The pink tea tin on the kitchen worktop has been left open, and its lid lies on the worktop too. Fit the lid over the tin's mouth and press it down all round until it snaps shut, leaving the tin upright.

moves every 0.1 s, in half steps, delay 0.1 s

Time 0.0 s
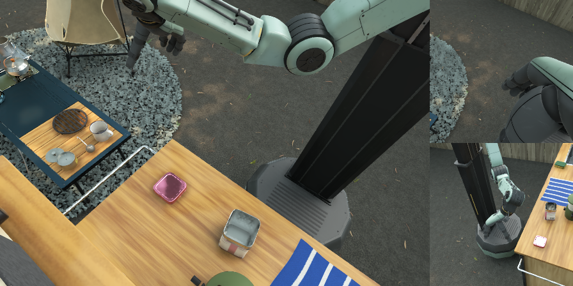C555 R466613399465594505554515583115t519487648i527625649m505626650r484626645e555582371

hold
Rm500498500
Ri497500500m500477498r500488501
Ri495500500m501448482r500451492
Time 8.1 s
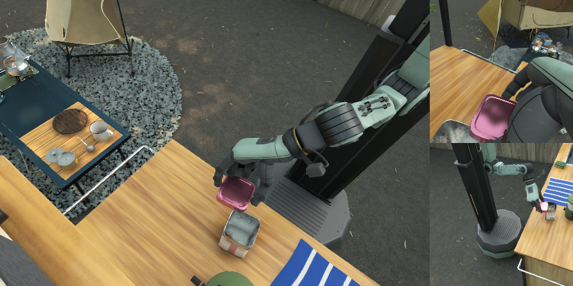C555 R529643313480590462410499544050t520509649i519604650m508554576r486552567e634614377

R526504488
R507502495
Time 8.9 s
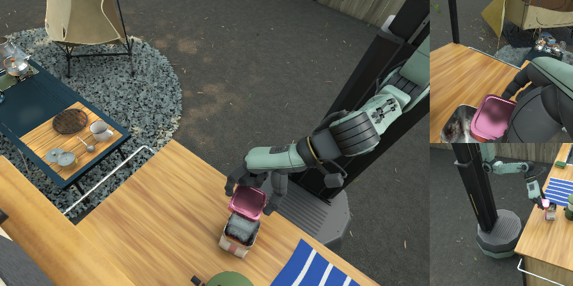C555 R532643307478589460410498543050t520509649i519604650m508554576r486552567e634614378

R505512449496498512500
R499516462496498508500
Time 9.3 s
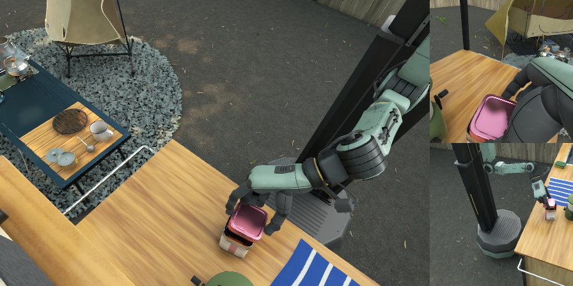C555 R531647299473587458410492543050t520509649i519604650m508554576r486552567e632614377

R497516497498500501500
R493508503
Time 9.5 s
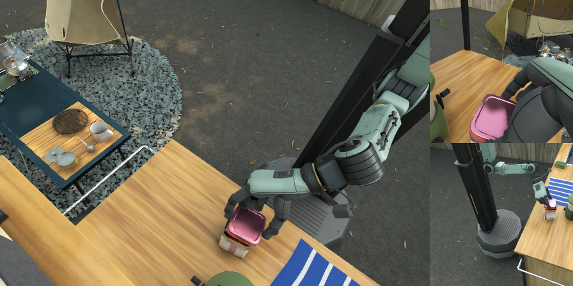C555 R531648298472586458410492543050t520509649i519604650m508554576r486552567e632614377

R488502502
R490500495
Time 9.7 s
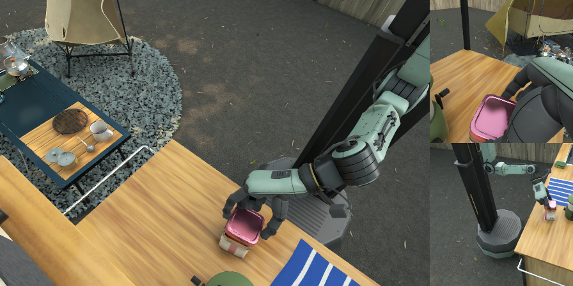C555 R529649298472586458410492543050t520509649i519604650m508554576r486552567e631614376

R493502492
R493502494502500495500
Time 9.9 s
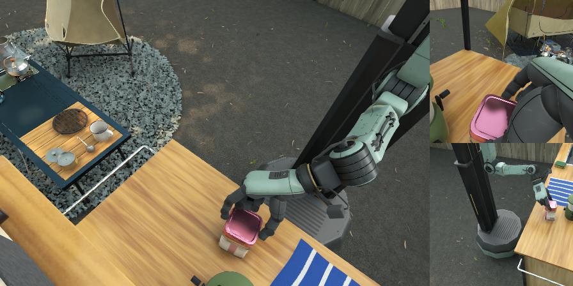C555 R529649297473586458410493543050t520509649i519604650m508554576r486552567e631614376

R494504496506500487500
R497508497505500485500
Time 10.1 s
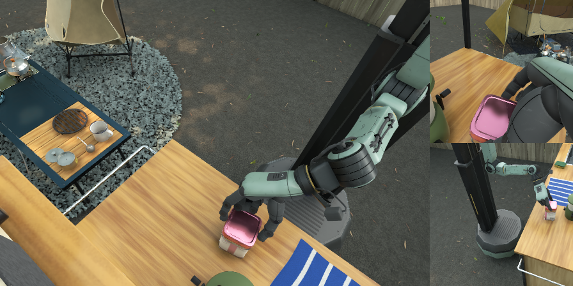C555 R528650297478589460410497543050t519509649i519604650m508554576r486552567e629614373

R499510498504498488500
R502510499
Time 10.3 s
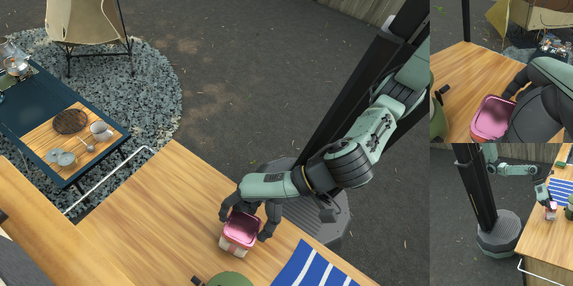C555 R528651297481590460409500542050t519509649i519604650m508554576r486552567e627614372

R503510501
hold
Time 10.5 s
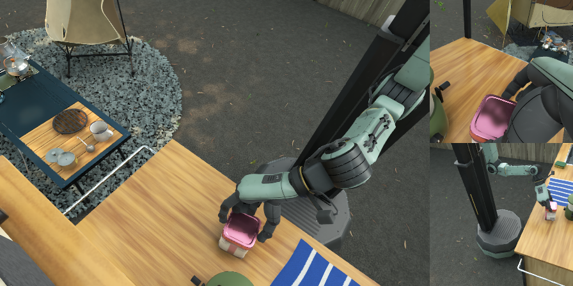C555 R529652297482590461409500542050t519509649i519604650m508554576r486552567e627614372

R500502500
hold
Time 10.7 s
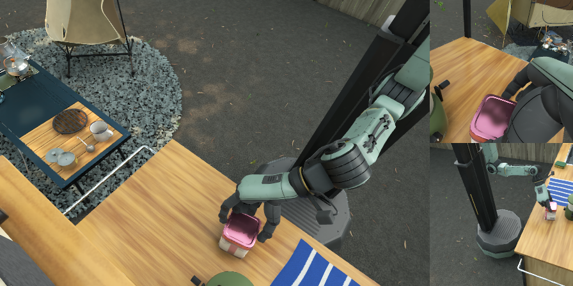C555 R529652297482590461409500542050t519509649i519604650m508554576r486552567e627614372

hold
Rt501514499i501486500
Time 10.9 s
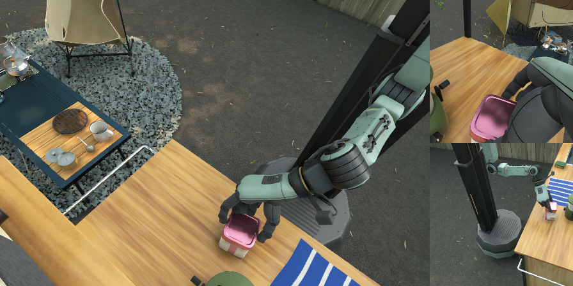C555 R529652297482590461409500542050t519509649i519604650m508554576r486552567e627614372

Rt500504500i500496500
Rt500499500i500501500
hold
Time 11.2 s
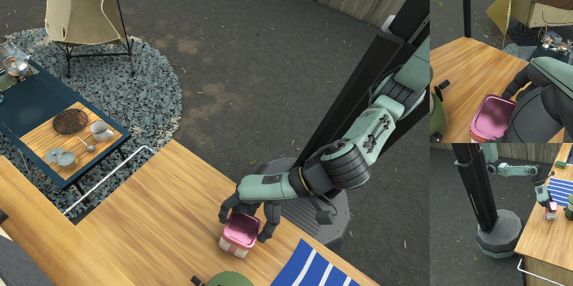C555 R529652297482590461409500542052t519508649i519605650m508554576r486552567e627614372

Rt500499500i500501500
hold
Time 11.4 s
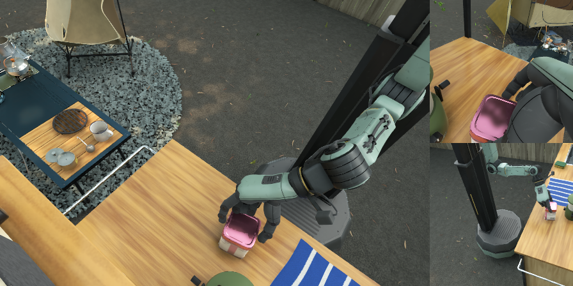C555 R529652297482590461409500542053t519507649i519606650m508554576r486552567e627614372

Rt500497500i500503500
Rt500494500i500505500m500499504r500498504
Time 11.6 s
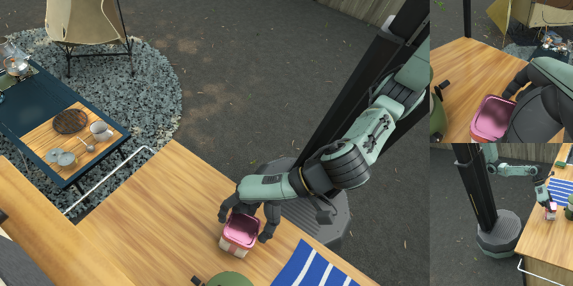C555 R529652297482590461409500542055t519506649i519607650m508554576r486552567e627614372

Rm500500507r500497507
Rt500497500i500502500m500501508r500497508
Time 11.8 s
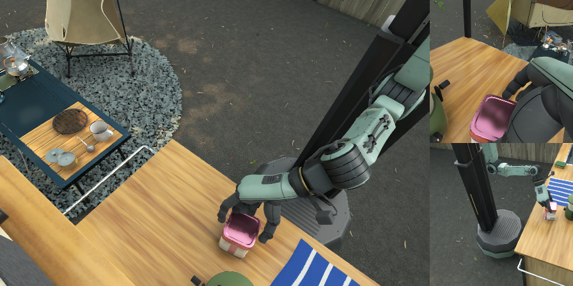C555 R529652297482590461409500542059t519503649i519610650m508553578r487550569e627614372

R500496500m500500507r500499507
R501486502500502500500m500499506r500500506
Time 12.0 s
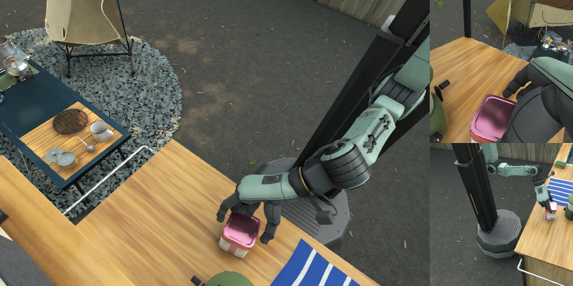C555 R529652297482590461409500542062t519501649i519611650m508554583r487548574e627614372

R501474502m500499505
R500474500
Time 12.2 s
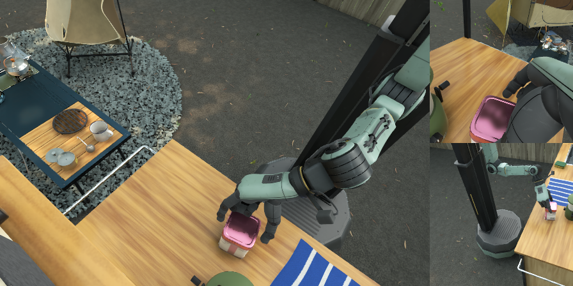C555 R529649297481590461410500543061t519501649i519611650m508552588r487549579e627614372

R500480500
R500488500
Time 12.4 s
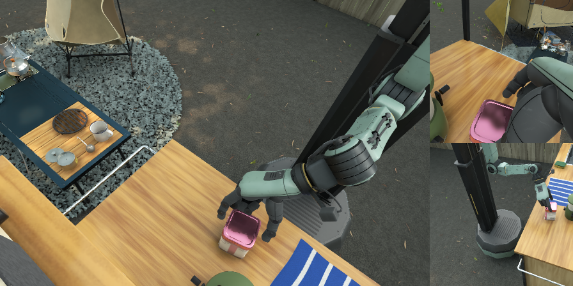C555 R529647297481590461410500543061t519501649i519611650m508553589r487549579e627614371

hold
hold
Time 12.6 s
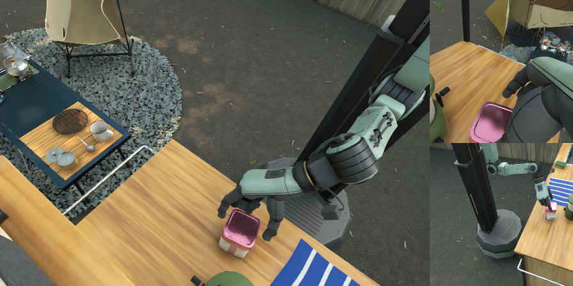C555 R529646297481590461410500543061t519501649i519611650m508553589r487549579e627614371

Rt500499500i500499500
Rt500503500i500495500
Rt500507500i500492500
Rt500510500i500490500
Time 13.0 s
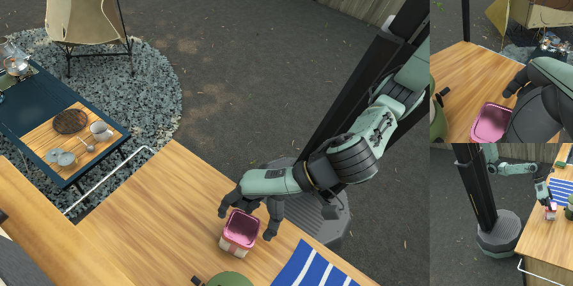C555 R529646297481590461410500543059t519502649i519608650m508553589r487549579e627614371

Rt500511500i500490500
Rt500510500i500489500
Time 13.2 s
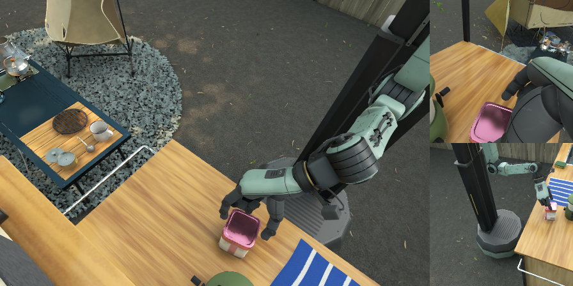C555 R529646297481590461410500543049t519509649i519602650m508553589r487549579e627614371

Rt500510500i500495500
Rt500508500i500495500
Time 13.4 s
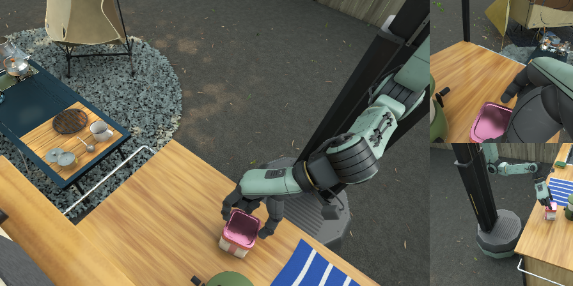C555 R529646297481590461410500543039t519515649i519595650m508553589r487549579e627614371

Rt500502500i500497500
Rt500498500i500499500
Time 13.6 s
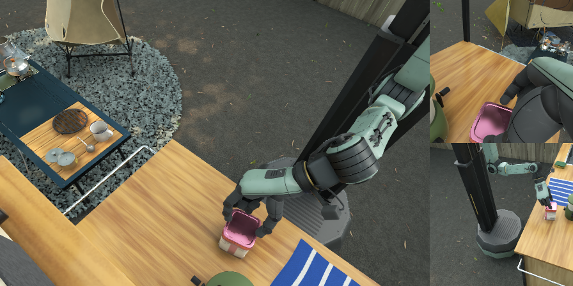C555 R529646297481590461410500543034t519520649i519593650m508553589r487549579e627614371

Rt501506499i501493499m500500499r500500499
Rt500501500i500499500m500500501r500500501
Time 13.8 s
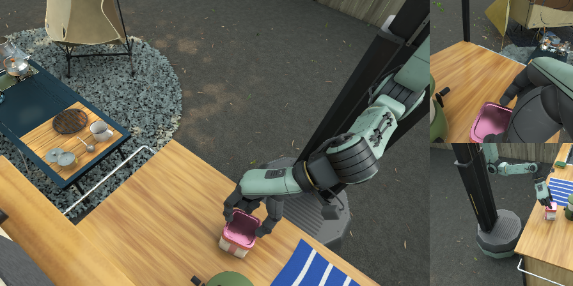C555 R529646297481590461410500543030t520521649i520589649m508553589r486549579e627614371

Rt500503500i500497500m500500501r500500501
R500504500t500499500i500502500m500500501
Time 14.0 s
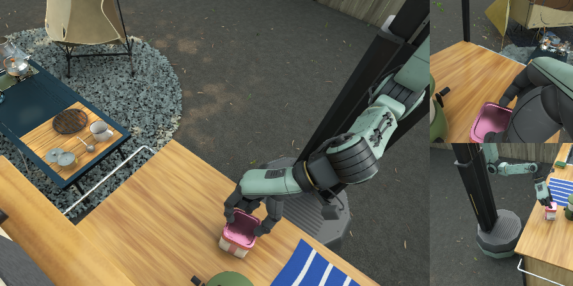C555 R529646297481590461410500543030t519522649i520590650m508552590r487549580e627614371

R500514500i500501500
R500520500
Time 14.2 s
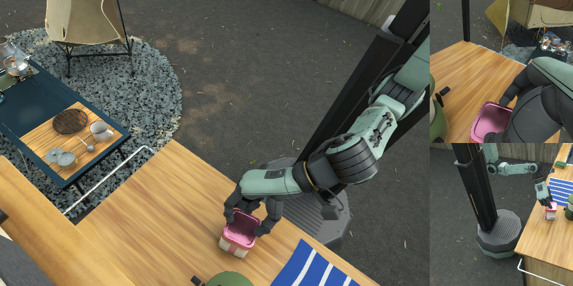C555 R529648297481590461410500543030t520522649i520590650m508552590r486549580e627614371

R500522500
R500530500
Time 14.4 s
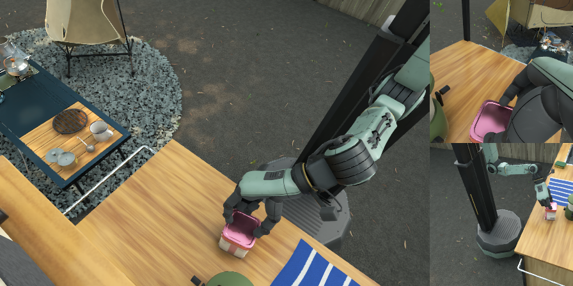C555 R529648297481590460410500543031t520521648i520590650m508552590r486549580e627614372

R500538500
R499548498t498500501
